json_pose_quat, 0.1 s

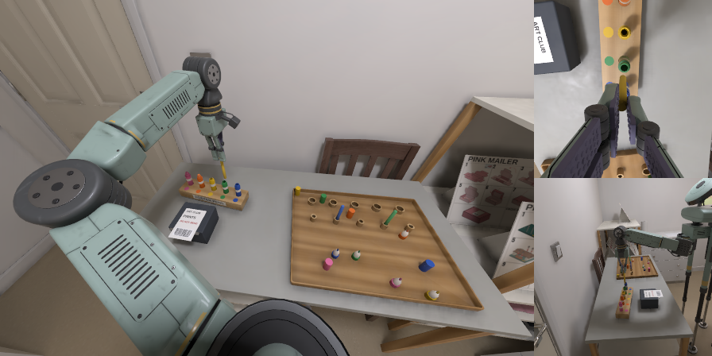R 718 235 231, 0 -1 -100, 99 -16 0, 7. Base. Camera 239 11 581, 73 10 -67, 13 -99 0
{"arm": {"position": [0.718, 0.235, 0.231], "rotation": [0.001, 0.761, 0.649, -0.003], "gripper": 0.007}, "base": [0.000, 0.000, 0.000]}

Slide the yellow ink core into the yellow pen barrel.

{"arm": {"position": [0.727, 0.282, 0.230], "rotation": [-0.001, 0.761, 0.649, 0.001], "gripper": 0.005}}
